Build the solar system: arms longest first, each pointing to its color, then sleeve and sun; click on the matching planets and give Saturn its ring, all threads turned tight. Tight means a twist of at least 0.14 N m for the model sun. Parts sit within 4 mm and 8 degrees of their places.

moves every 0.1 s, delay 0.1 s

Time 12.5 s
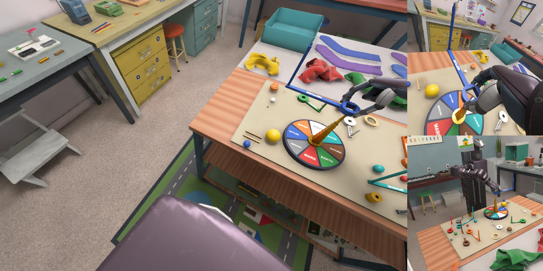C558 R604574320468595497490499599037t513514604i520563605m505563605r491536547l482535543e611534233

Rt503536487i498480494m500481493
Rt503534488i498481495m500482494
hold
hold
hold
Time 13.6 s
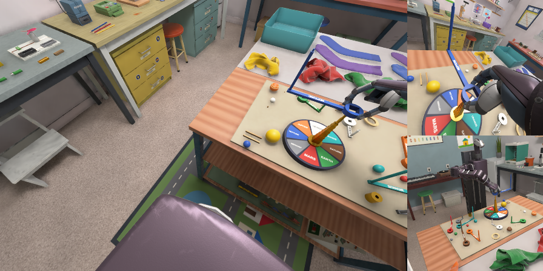C558 R605574319469595497486499599037t512514604i520563605m505563605r491536547l482535543e611534233

hold
R498506500
R498513500500501501500
R498524500500502501500
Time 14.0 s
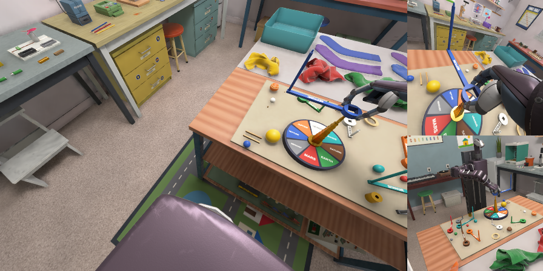C558 R605577319468595497486499599037t512514604i520563605m505563605r491536547l482535543e611535233

R498534500
R498540499
R499542499
R499541499
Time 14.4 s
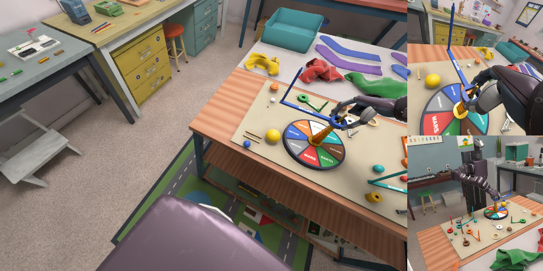C558 R605591319468595497487499599037t512514604i520563605m505563605r491536547l482535543e612543233

R499541500e499516503
R499537500
R499531500
R498524500
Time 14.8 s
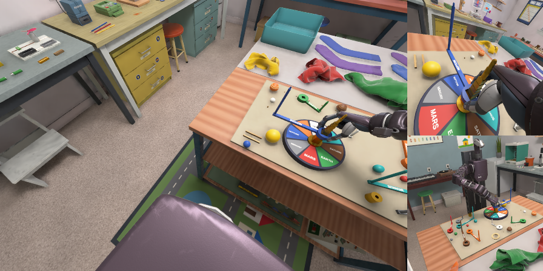C558 R605606319468595497487499599037t512514604i520563605m505563605r491536547l482535543e611550235

R499517500
R499514499
R499512500
R499510500
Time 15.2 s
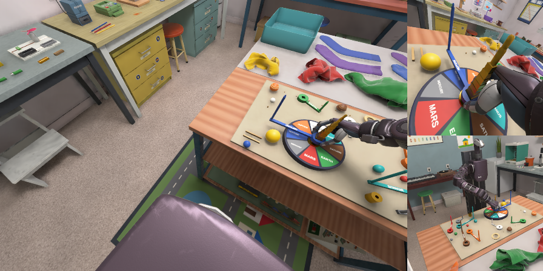C558 R605613319468595497487499599037t512514604i520563605m505563605r491536547l482535543e611554236

Rt504539486i498479494m500480493
Rt503537487i498480494m500481493
Rt504541484i497478493m500479492
Rt503537487i497480494m499481494
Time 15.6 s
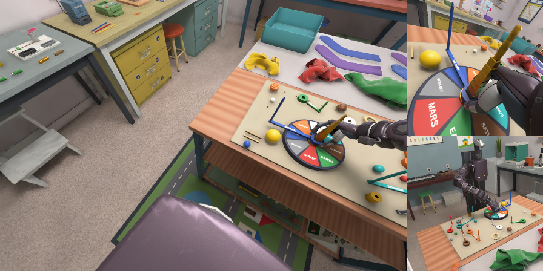C558 R605613319468595497487499599039t512513605i521563605m506564605r491536547l482535543e611555236

Rt502530491i498484496m499485495
Rt501511499i500494499m499495499
Rt500499500i501501500m500501500
Rt500497500i500503500m500503500
Rt500496499i500505500m500505500
Rt500491500i499510500m500510500r500499503l501498502
Rt500494500i499507500m500507500l500499502
Rt500498500i499503500m500503500r500498506l500498505
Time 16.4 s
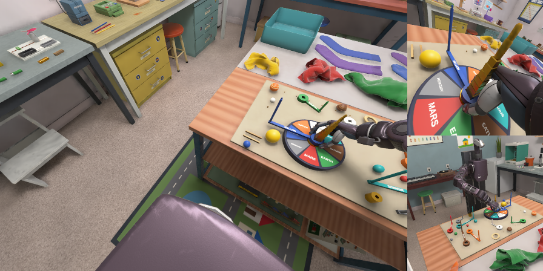C558 R605614319468595497487499599053t512506604i520571606m506572605r491535548l482534544e610555236

R499499500t501500500i500501500m500501500l500499503
R499491500r500500503
R502482500500499498500r500500502l501500501
R510479499500498495500l501500502
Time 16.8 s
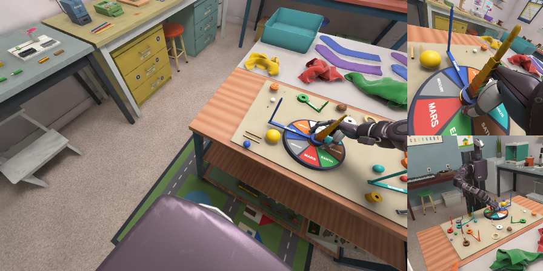C558 R605611319468595497487499599056t513505604i520573606m506574605r491534553l482533547e611553235

R519481497501496492500r500500502
R529482494502494489500
R534483491502493487500l500500501e502487496
R529486490501493489500e501488496
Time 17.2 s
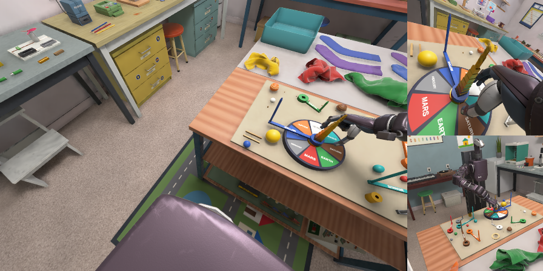C558 R615604318480598497481499598056t513505604i520573606m506574605r491534555l482533549e611549234

R519491492501495492500e502491497
R509495496501497496500
R503499498
hold
